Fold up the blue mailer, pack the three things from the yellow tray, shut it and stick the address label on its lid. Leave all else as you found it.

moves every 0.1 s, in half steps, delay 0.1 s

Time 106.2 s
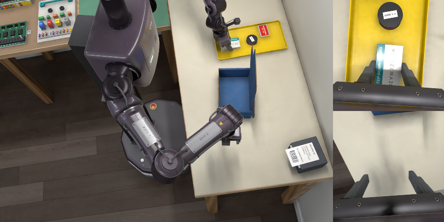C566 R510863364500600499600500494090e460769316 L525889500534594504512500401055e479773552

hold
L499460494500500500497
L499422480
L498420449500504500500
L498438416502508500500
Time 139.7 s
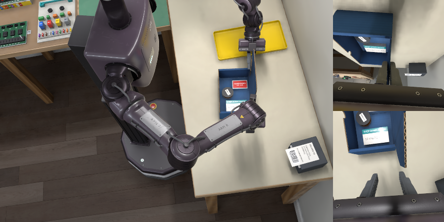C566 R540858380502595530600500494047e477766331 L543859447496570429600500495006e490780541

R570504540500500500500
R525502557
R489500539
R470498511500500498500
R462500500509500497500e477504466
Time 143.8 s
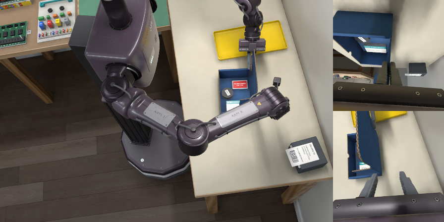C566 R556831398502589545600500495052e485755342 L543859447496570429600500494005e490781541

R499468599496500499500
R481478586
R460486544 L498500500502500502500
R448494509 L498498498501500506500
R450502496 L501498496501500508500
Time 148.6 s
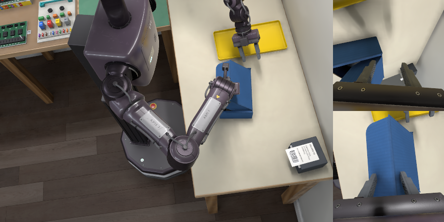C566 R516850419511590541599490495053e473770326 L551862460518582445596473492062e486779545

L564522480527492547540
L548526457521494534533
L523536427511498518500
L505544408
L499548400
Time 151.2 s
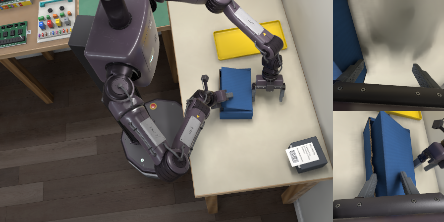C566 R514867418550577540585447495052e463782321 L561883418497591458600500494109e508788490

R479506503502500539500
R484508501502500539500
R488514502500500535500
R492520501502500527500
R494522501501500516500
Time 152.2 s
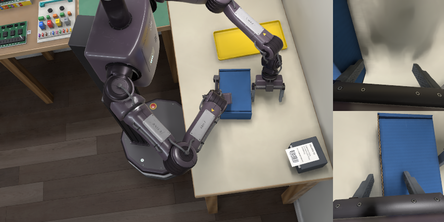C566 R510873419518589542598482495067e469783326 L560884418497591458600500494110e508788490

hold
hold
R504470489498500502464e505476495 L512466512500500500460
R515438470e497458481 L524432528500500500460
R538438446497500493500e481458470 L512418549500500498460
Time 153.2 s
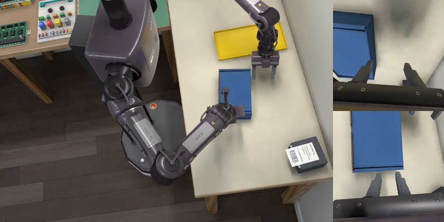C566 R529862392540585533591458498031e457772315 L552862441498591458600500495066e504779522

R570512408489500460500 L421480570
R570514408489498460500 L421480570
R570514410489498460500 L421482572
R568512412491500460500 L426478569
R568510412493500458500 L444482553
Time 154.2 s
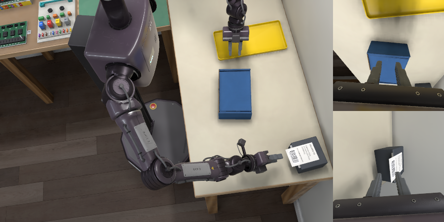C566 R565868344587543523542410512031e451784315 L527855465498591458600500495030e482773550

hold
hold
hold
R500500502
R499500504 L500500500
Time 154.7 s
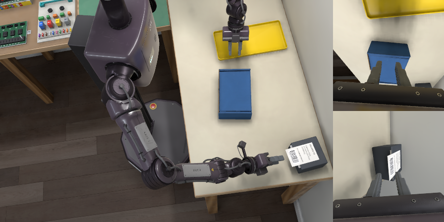C566 R565868345587543523541410511031e452785315 L527855465498591458600500495030e482773550

R499500506 L500500502
hold
hold
L498498502
hold
R504502503
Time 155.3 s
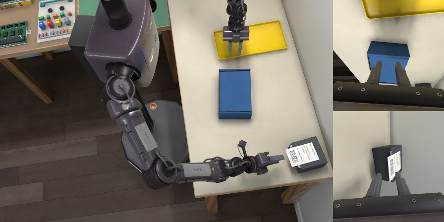C566 R565868345587543523541410511031e452785315 L527855465498591458600500495030e482773550

R521512508
R536518512500502500500
R540514513
R537508510
R531502509
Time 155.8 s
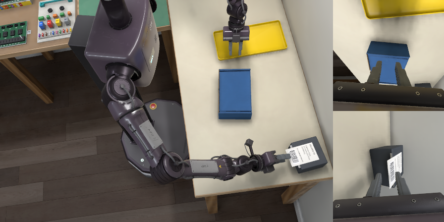C566 R574872348588543522541410511031e459790321 L527855465498591458600500495030e482773550

R525498508
R513496504
hold
hold
R498498500500500500470
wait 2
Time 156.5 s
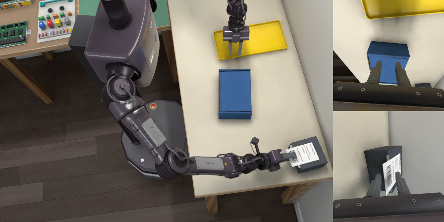C566 R578872349588543522541410511031e461791324 L527855465498591458600500495030e482773550

hold
hold
hold
hold
R492514499
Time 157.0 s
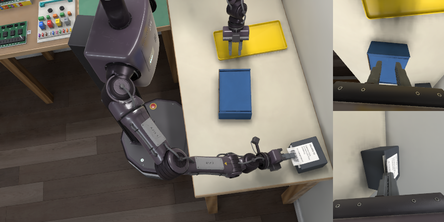C566 R579870349588541522540409510000e461791324 L527855465498591458600500495030e482773550

hold
hold
hold
R482496497
R471478493
R463446494e472454461
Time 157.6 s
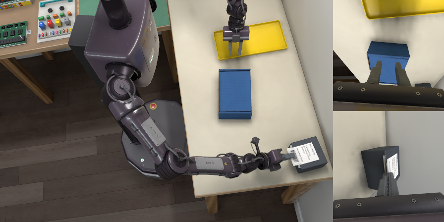C566 R578870349588542523541409510000e459788321 L528855465497591458600501495030e482773550

R468420497500498500500e474448463
R468430521500488500500e474454471
R461450548500476500500
R454470579500464500500
R444482602500454500500
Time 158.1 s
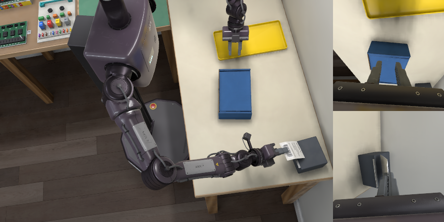C566 R567854355584542533539409516000e451777313 L527855465498591458600500495030e482773549

R435488611500450500500
R431488608500448500500e510484502
R431488608502448500500e521486508
R433490608502448500500
R431494608500448500500
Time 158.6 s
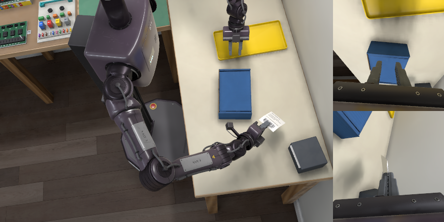C566 R550851385560543568528410532000e453774313 L527855465498591458600500495030e482773550

R431496606500448500500
R431498606500450500500
R432500604500450500500
R430506602500450500500e563496545
R435510595500452500500
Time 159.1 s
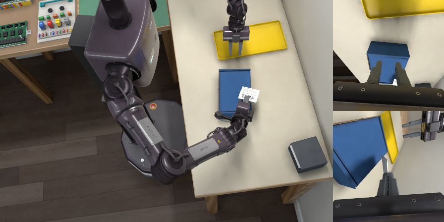C566 R532851414521542588510409541000e466773321 L527855465498591458600500495030e482773550

R462504556500470500500
R485500518
hold
hold
hold
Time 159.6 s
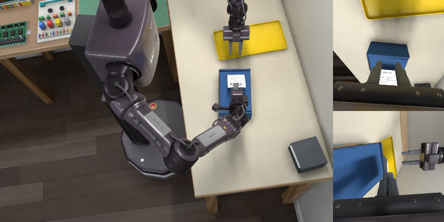C566 R525852424505543590502410543000e470773325 L527855465498591458600500495030e482773550

hold
hold
R498498498
hold
hold
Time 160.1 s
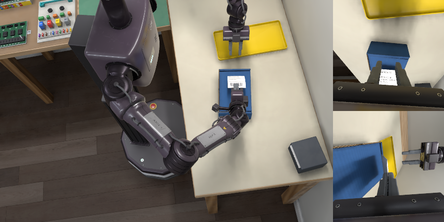C566 R525852424505543590502410542000e470772325 L527855465498591458600500495030e482773550

hold
hold
R496524497
R495546493 L497502491
R494546489 L495516457e531512473
R497536483 L494532418e551524452
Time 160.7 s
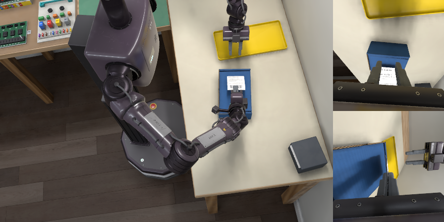C566 R524858423505543590502410543000e471777326 L527856464498591458600500495030e485774547

R497532479 L495538400e557534437
R497530481 L493540399e554534432
R496528485 L494544418
R494528489 L495546444
R497516495 L496538473
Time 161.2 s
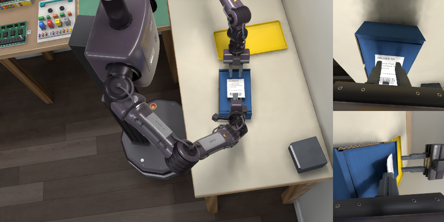C566 R524867418505542590502409542000e471781328 L526868439497591458600501495030e497783531

L497526493
L498512502
hold
hold
R498496502500498500516
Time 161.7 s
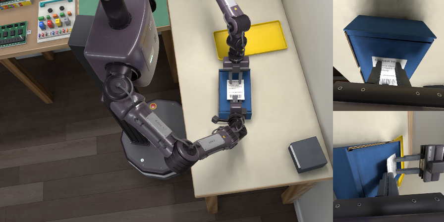C566 R524869418505543590502410543000e471782328 L526871437498591458600500495030e497784530

R498492502
R498492502
R497494495
R496492475
R496492449
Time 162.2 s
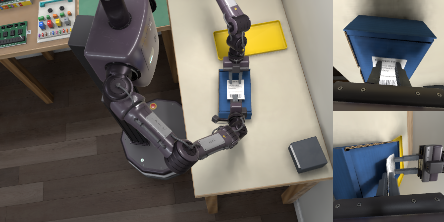C566 R524867417504543590502410543016e470780326 L526871437498590457600500495029e497785530

R498494429 L496508501
R498502416 L496508501504500501500
R499518425 L496510501524500500500
R499534443 L496510501542500501500
R500550474 L498510502543500499500
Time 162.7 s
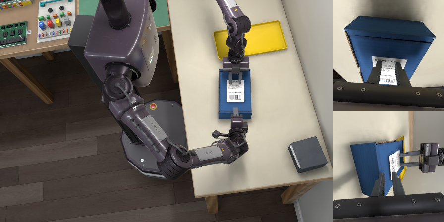C566 R523869398504543590502410543016e465780322 L526872437499595468600499495030e503784522

R499554504 L498510502536500500500
R498534514 L495508503530500501500
L496508501531502499500e528480418
L495506493535502500500e530464394
L495504479535500500500e521466378
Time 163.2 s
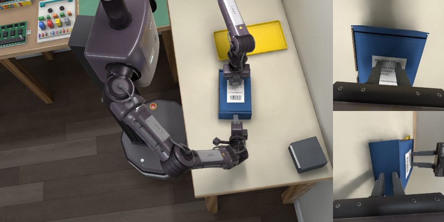C566 R524878397504543590502410543016e466786326 L526872436501600502600499495030e511778499

R498500500 L494504461e510472402
L493506444500502502500e502480438
L492506442489502502500e499488455
L492506442487502504500e498488461
L492506440485502504500e498496465
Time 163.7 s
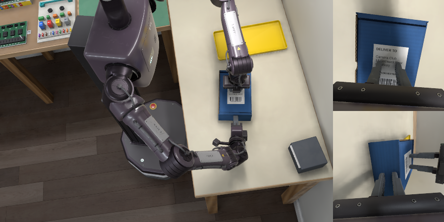C566 R524878396505543590502410543016e466786325 L526872426501599512600499496030e512772482

L492506442488502502500
L493506460
hold
hold
L493504495
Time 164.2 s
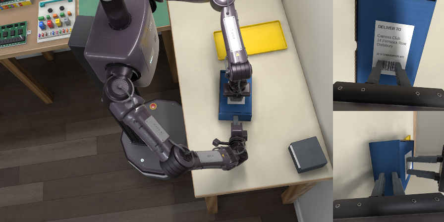C566 R524879396505543590502410543016e466786325 L525872417502600506600499496030e512772478

L493504495
L492504487
L491504480
L492506474
L492504474
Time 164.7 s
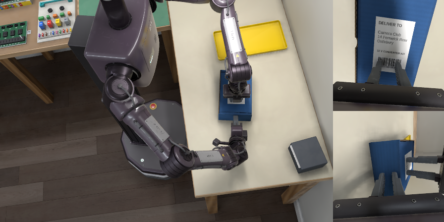C566 R524879396504543590502410543016e466786325 L525872415502600506600499496030e511772475

L493504481
L497504493
hold
hold
R496476473500504500534 L498474522489504502520
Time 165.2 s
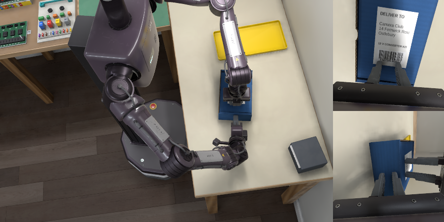C566 R524878397504543590502410543016e466786325 L525872412501600506600499496030e511773473

R492454440500506500500 L503446545483508503500
R491434432 L505438566477506502500
R491422444500502500500 L502444573473502504500
R493416446 L503448576471500503500
R494422450 L504450572471500503500e470478629
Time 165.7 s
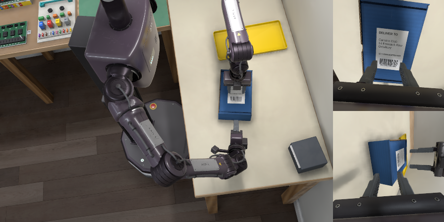C566 R522863382508543590504410543050e456772314 L526859426499599487600500492050e511766507

R495454469 L504452572473500504500e460482619
R498484489 L504452570473500504500
L504452572473500504500
L504454570475500502500
L501470545484500501500
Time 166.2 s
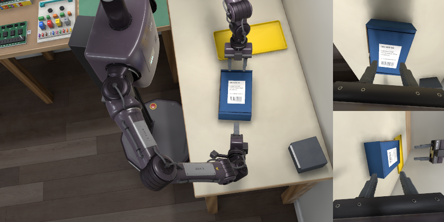C566 R522855376508543590504410543050e453768312 L528846445497593462600500492050e495763539

hold
hold
hold
R498500500
hold
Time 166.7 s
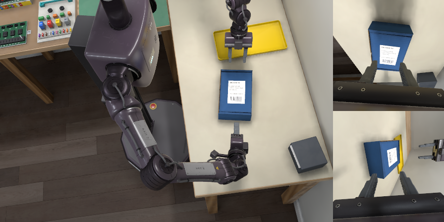C566 R522855376507543590504410542050e454768312 L528844448496591458600500492050e493763541

R495498505
R495498505 L495498505
hold
hold
R498498500
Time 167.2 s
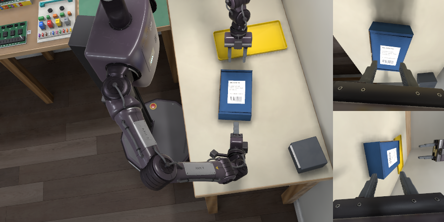C566 R522855376507543590504410543050e453768312 L527844449497591458600500492050e493763541

hold
hold
hold
hold
hold
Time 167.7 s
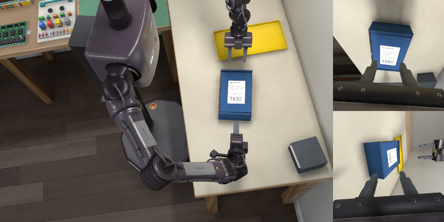C566 R522855376507543590504410543050e453768312 L527844449497591458600500492050e493763541

hold
hold
hold
hold
hold
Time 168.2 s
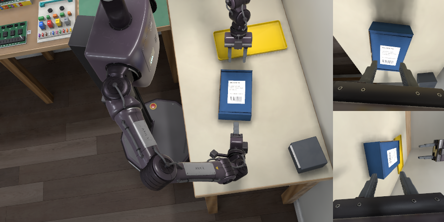C566 R522855376507543590504410543050e453768312 L527844449497591458600500492050e493763541

done
